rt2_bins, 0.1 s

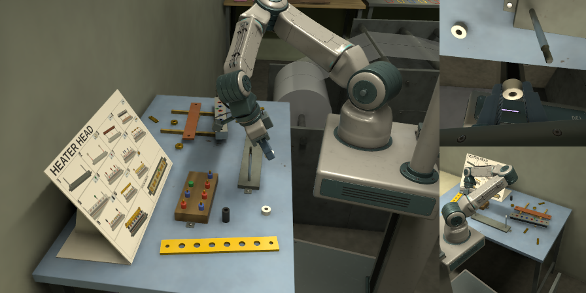R 306 172 141, -41 -19 -89, 42 -91 0, 25. Base. Camera 162 1023 702, 27 -80 -54, -95 -32 -1

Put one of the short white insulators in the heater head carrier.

0 140 124 137 128 128 129 255 128 128 128
